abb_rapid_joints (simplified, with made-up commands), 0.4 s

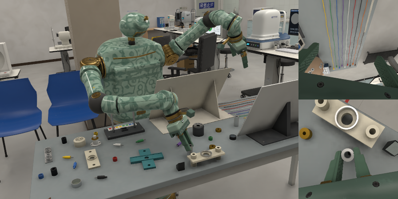R joints 85 17 -73 73 -142 84 -5, 666 -46 51, 36 24 -90, 56 -83 0, 22. L joints 157 38 -139 86 160 -134 144, 503 399 314, -15 45 -88, -90 30 31, 110. Torso joints 230. Base. Camera 1423 -618 603, -83 44 -34, 49 87 -7
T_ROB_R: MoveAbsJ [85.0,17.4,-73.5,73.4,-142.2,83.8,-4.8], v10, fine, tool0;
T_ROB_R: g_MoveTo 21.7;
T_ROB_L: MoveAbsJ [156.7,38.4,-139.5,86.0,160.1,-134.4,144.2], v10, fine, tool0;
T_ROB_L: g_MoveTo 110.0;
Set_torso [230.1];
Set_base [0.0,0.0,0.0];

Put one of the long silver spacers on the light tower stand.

T_ROB_R: MoveAbsJ [89.8,19.6,-74.9,77.9,-138.6,89.3,-10.7], v100, fine, tool0;
T_ROB_R: g_MoveTo 0.0;
T_ROB_L: MoveAbsJ [156.7,38.4,-139.5,86.1,160.2,-134.4,144.2], v10, fine, tool0;
Set_base [0.0,0.1,0.0];
